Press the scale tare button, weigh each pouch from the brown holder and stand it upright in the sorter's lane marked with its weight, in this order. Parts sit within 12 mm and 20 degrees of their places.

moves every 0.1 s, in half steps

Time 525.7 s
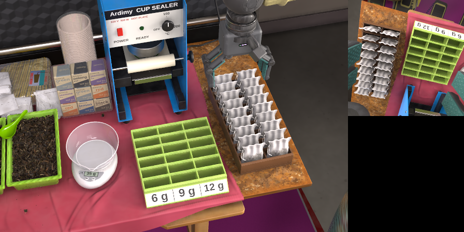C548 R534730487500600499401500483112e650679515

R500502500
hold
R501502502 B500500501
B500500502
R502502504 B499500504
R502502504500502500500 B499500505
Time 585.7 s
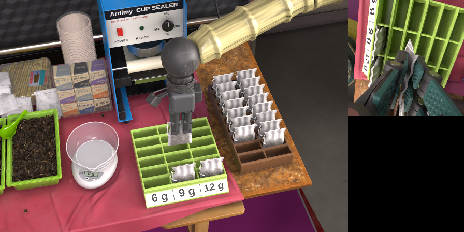C548 R504774488499600500484500599008e608698533

R585504486499490498500
R572506488499492498500e590518528
R550506493501494497500
R531506495
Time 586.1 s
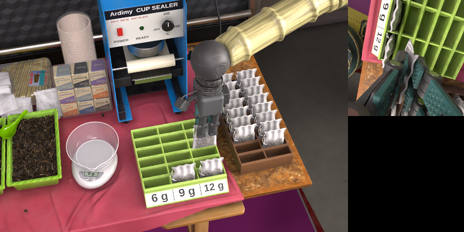C548 R518774486499600500479499598008e621699537

R512504496498498496500
R502504499
hold
hold
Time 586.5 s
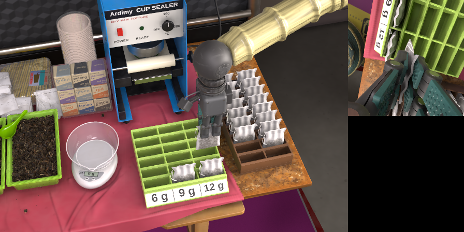C548 R520774486500600499478501598008e622700538

R501520502
R504538503
R502558504
R498566501
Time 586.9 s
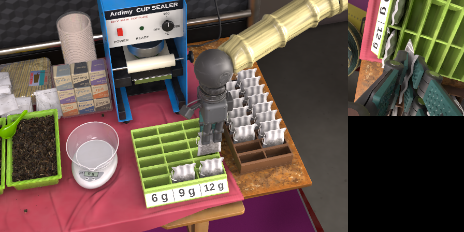C548 R521783486500600499478501598008e622702539

R496564502
R496558502
R497552499
R499552498e522526513
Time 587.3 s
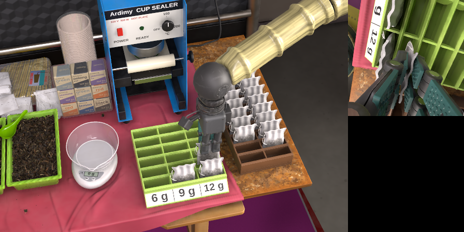C548 R520791486500600500478500598009e619705539

R501562502e523532515
R504564507e526532516
hold
R508544507
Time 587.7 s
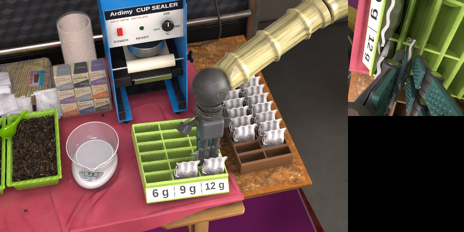C548 R519795485499600499478501598011e618708540

R509540509502500499500
R508538507
hold
R507530505
